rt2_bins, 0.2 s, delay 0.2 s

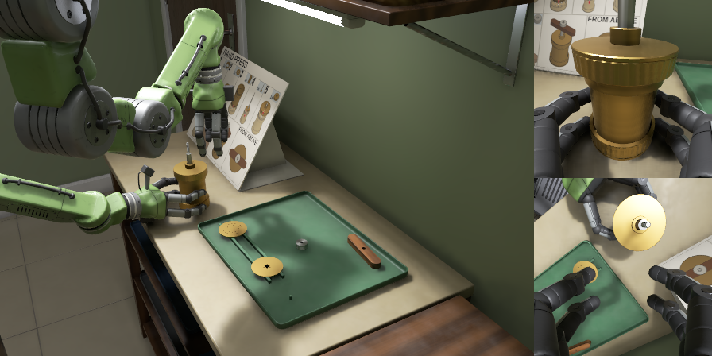R 506 -31 180, 0 0 -100, 81 58 0, 58, tips 19 -37 146, 18 36 146, -18 36 146, -18 -36 146. L 484 39 32, 96 -18 -20, -18 -98 1, 58, tips 18 36 146, 18 -37 147, -18 -43 146, -18 42 146. Base. Camera -255 -856 683, 66 58 -47, 65 -76 -3

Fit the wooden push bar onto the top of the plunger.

0 133 82 118 128 128 96 192 128 130 128 128 128 128 128 128 128 128 127 128 128 128 128 128 128 128 168 128 128 128 128 128 128 128 128 128 128 128 128 128 128 128
